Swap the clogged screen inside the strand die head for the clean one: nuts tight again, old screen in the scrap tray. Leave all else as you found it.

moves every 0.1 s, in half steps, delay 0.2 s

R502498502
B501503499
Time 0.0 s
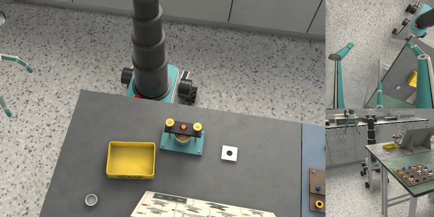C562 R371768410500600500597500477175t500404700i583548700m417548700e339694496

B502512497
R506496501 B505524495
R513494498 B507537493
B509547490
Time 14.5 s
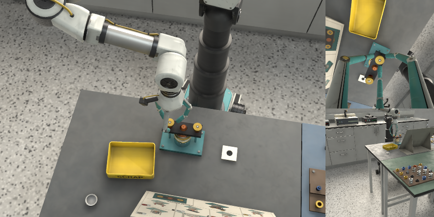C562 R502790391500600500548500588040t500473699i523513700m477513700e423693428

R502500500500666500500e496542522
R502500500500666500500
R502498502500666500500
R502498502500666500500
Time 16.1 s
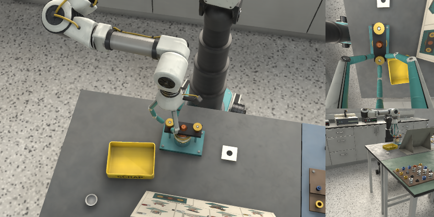C562 R502790391500600500419500442031t500477698i519511698m482511698e426722441

R502498502500536502500t500505500m498501500
R502498500500510502500t500504498i494497498m505497498
R504498501500460502500t500510497i486492496m514492496e491482492
R502498500500408500500t500515495i479487493m521488493
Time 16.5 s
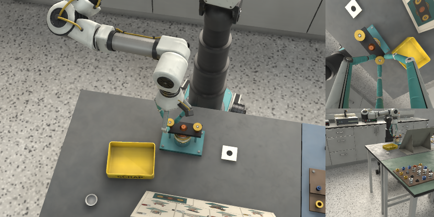C562 R502790391500600500402500480031t500480700i520512699m480511699e427725443

R502498500500366500500t500518494i478486491m521489492
R502498502500348500500t500514495i483488494m518492494
R502496502500340500500i484488494m518493494e481446480
R502496500500338500500t500515495i482487493m519492493
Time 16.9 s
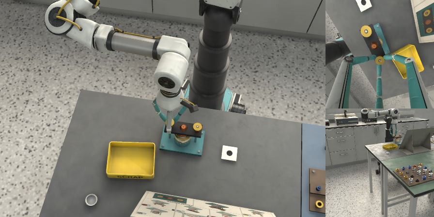C562 R502790391500600500422500438024t500482699i516510699m483508698e426720440

R502496500500336500500t500516494i479485491m522490492
R502498500500336500500t500514496i482486493m519491494
R504498501500336500500t500516494i480485491m521490492e489450482
R504496501500336500500t500518494i477484490m524488491
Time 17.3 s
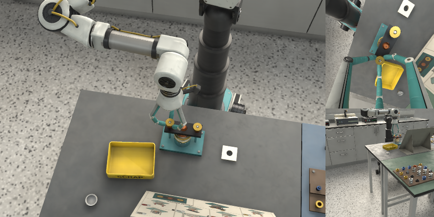C562 R502790391500600500498500400024t500482698i516510699m484508698e423712437

R504496501502336500500t500520493i476483489m525488490
R504496501500336500500t500513496i484487494m518492494
R504496503500336500500t500515495i481486492m520491492e495452483
R504496503500336500500t500517494i479484491m523490491
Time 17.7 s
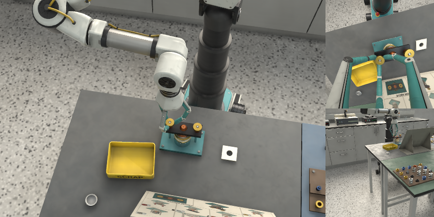C562 R502790391500600500576500435024t500482698i516510699m484508699e422705434

R504498503500336502500t500520493i476483489m525488490
R504498503500336502500
R504496503500336500500
R504496503500336500500e501450484
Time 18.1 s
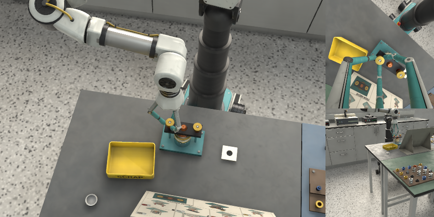C562 R502790391500600500598500518024t500482698i516509699m484508698e422698431

R502496502500336500500
R502496502500336500500
R502496502500336502500
R502496502500336502500
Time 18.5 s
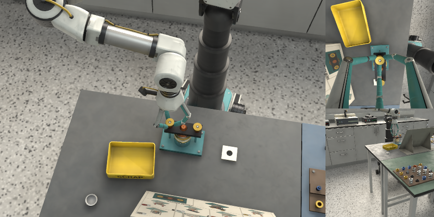C562 R502790391501600500549500587024t500482699i516509699m484508698e423691428

R502496502500336500500
R502496502500336500500e507450485
R502496502500336500500
R502496502500344500500t500519494i476482489m525489490
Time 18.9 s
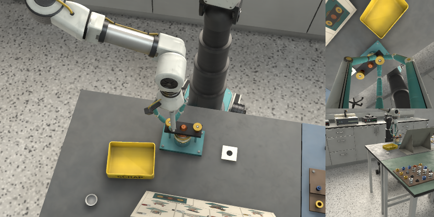C562 R502790391500600500463500593024t500482699i516509699m484508698e424684425

R502496502500386500500
R502496502500434500500
Rt500513496i484487493m517493494
hold
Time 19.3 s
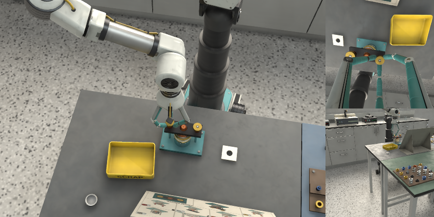C562 R502790391500600500409500541024t500482699i517509699m484508698e426679422

Ri483488493m517492494
hold
Rt500510497i487491495m513494496
Rt500503499i496497499m504498499
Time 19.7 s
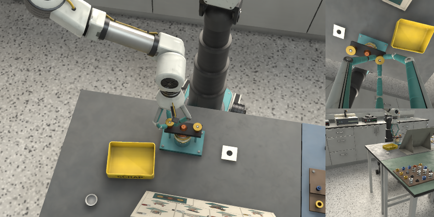C562 R502790391500600500406500535025t500481699i517509699m484509699e426678422

R502498500500508500500t500499500i501500500m499500500
R502498500500536500500t500499500i501500500m499501500
R502498500500572500500t500499500i501501500m499501500
R502498500500610500500t500498500i502501500m498501500
R502498502500638500500t500496500i503503500m496502500
R502498502500654500500t500495500m495503500
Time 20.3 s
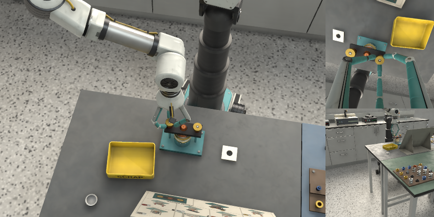C562 R502790391500600500416500555029t500479699i519510699m482510699e425681424

R504498503500662502500i502502500e489540518
R504498501500664502500
R504498501500666502500i501501500
R502500500500666500500
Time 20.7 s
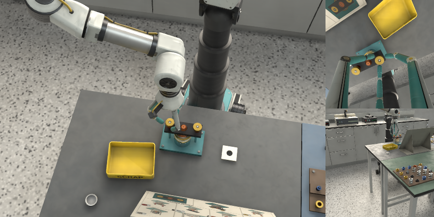C562 R502790391500600500482500598039t500474699i522512699m477513699e423687426

R502498502500666500500
R502498502500666500500e494542521
R504498501500666500500
R504498501500666502500
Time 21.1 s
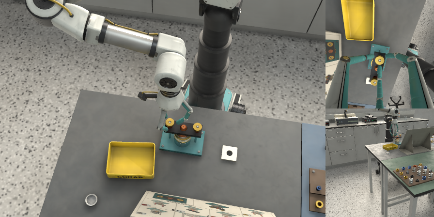C562 R502790391501600500566500575040t500474699i523513699m477513699e422695430

R502500500500666500500
R502498500500666500500e498542522
R502498500500666500500
R502498500500666500500
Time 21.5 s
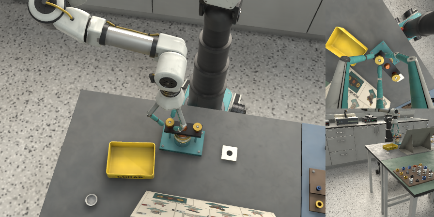C562 R502790391500600500600500495040t500474699i523513699m477513699e422702432

R502500502500666500500
R502500502500666500500e502542523
R502498502500666500500
R504498501500666500500
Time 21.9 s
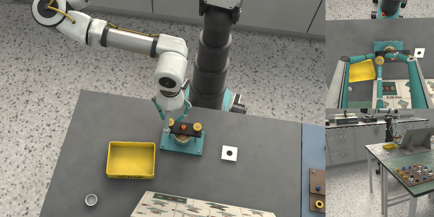C562 R502790391500600500558500419040t500474699i523513699m477513699e423709436

R504498501500664500500
R502498502500664500500e510544522
R502498500500666500500t500502500i498499500m502499500
R502498500500666500500i496498499m503498499
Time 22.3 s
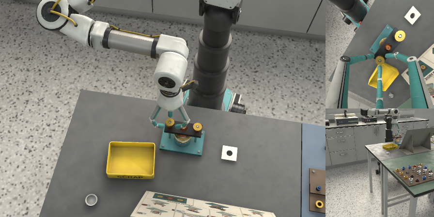C562 R502790391500600500473500404040t500474699i523513699m477513699e424716439

R502500502500658500500t500508498i489494497m510494497e512544524
R502498502500618500500t500503500i497498500m503499500
R502498502500574502500t500503501i498499502m505497502
R502498502500538502500t500497501i500502501m498501501
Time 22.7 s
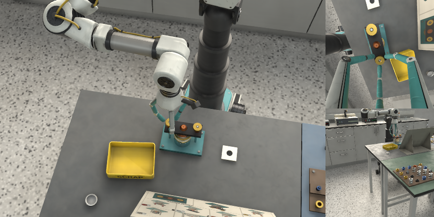C562 R502790391501600500409501459028t500479698i518510698m483510697e426723442

R504498503500510500500t500506498i491495497m507495497
R504498501500460500500t500511496i484491494m514492494
R504498501500408500500t500507498i490494496m508495497
R504498501500366500500t500507498i488492496m510495497e483456483
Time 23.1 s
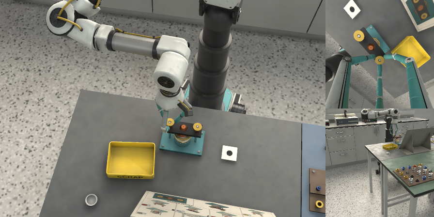C562 R502790391500600500402500479026t500480698i517510699m484509698e427724442

R504496501500346500500t500509497i487490494m514494495
R504496503500340500500t500510497i486489494m515493495
R504496503500338500500t500511497i485488494m517493494
R502496502500336500500t500513496i483486492m520491493e485448483
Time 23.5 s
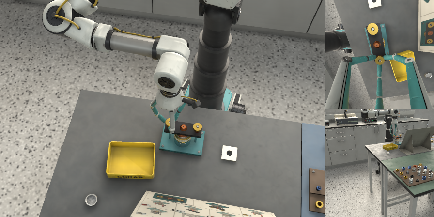C562 R502790391500600500437500422025t500481698i516511699m484509698e425718439

R504496503500336500500t500510497i485488494m517493494
R504496503500336500500t500509497i486488494m516494494
R504496503500336500500t500511497i484487493m518492494
R504496503500336500500t500514496i481485492m521491492e491450484
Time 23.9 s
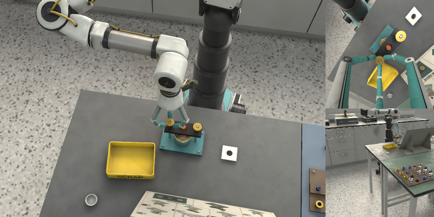C562 R502790391500600500520500402025t500481698i516510699m484509698e423710436

R504496503500336500500t500516495i479484491m523489491
R504496503500336500500
R504496503500336500500m524490491
R502496502500336500500e499454484
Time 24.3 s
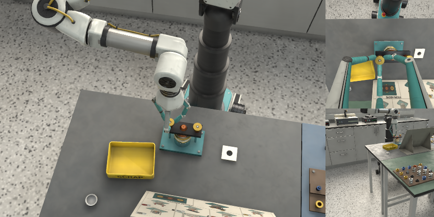C562 R502790391500600500588500453024t500481698i515510699m484509698e422703433

R502496502500336502500
R502496502500336502500
R502496502500336500500e501452484
R502496502500336500500
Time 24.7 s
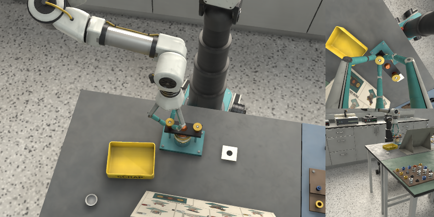C562 R502790391500600500592500539024t500481698i515510699m484509698e422696430

R502496502500336500500
R502496502500336500500
R502496502500336500500e505450485
R502496502500336500500
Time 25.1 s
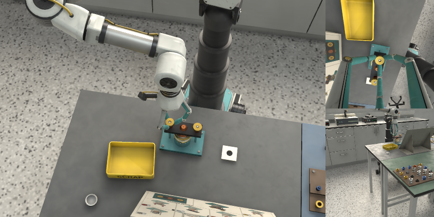C562 R502790391500600500528500596024t500481698i516510699m485509698e423689427

R502496502500336500500
R502496500498336500500
R502496500498346500500
R502496500500386500500i478484490m523491491
